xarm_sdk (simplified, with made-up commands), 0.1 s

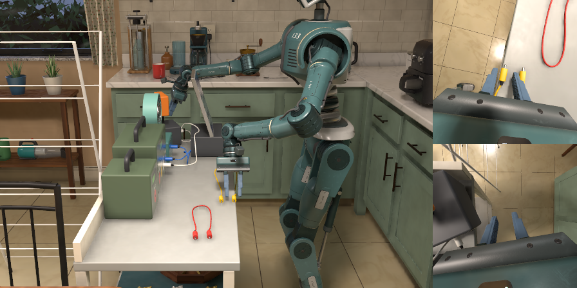R 638 -392 910, 41 -10 -91, 17 -97 18, 30. L 360 382 826, 0 47 -88, 100 1 0, 32. Base. Camera 417 1870 1494, 0 -95 -31, -100 0 0
right.set_servo_cartesian([638.3, -392.1, 909.7, 168.8, -22.2, 14.3])
right.set_gripper_position(236)
left.set_servo_cartesian([360.1, 382.1, 826.0, -179.9, -28.2, 90.3])
left.set_gripper_position(245)
base.move(0.0, 0.0, 0.0)

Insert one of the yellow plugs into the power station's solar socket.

left.set_servo_cartesian([360.1, 382.0, 821.0, -179.9, -28.1, 90.3])
base.move(0.1, 0.0, 0.0)
